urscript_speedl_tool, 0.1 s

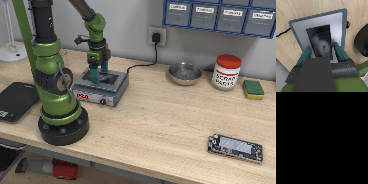R -150 571 871, 0 100 0, -28 0 -96, 78. Camera 656, 0 60 80, 100 -1 0

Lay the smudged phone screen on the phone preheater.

speedl(in_tool([0.000, 0.000, -0.075, 0.00, 0.00, 0.00]), a=5)
rq_move(43)
